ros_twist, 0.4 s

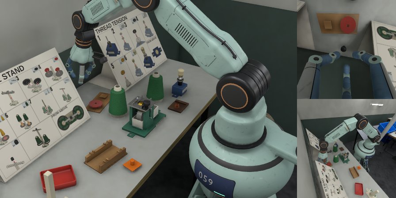R 65 -655 127, 4 -19 -98, 100 -6 5, 37, tips 0 -27 146, 23 13 147, -23 14 147. Base. Camera 806 410 808, -63 -58 -52, -69 72 3

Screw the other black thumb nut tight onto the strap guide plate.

twist: {linear: {x: 0.010, y: -0.049, z: -0.124}, angular: {x: 0.37, y: 0.16, z: 1.14}}
gripper: {position: 0.037}
thumb: {thumb_x: 0.000, thumb_y: 0.000, thumb_z: 0.000}
index: {index_x: 0.000, index_y: 0.000, index_z: 0.000}
middle: {middle_x: 0.000, middle_y: 0.000, middle_z: 0.000}
cmd_vel: {linear: {x: 0.000, y: 0.000}, angular: {z: 0.000}}
